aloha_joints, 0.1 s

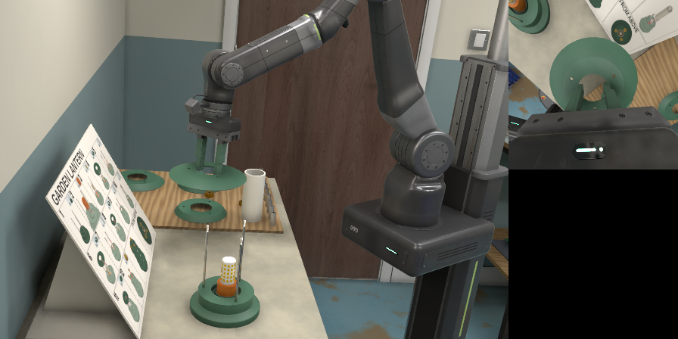R joints 17 34 83 5 58 -46, 537 -195 1008, 10 4 -99, 45 -89 1, 37. Torso joints 483. Base. Camera 1223 917 1478, -56 -76 -34, -82 56 9
[0.292, 0.597, 1.457, 0.081, 1.007, -0.801, 0.33, 0.483, 0.000, 0.000, 0.000]

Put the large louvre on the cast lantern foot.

[0.171, 0.543, 1.484, 0.073, 1.034, -0.663, 0.41, 0.483, 0.000, 0.000, 0.000]
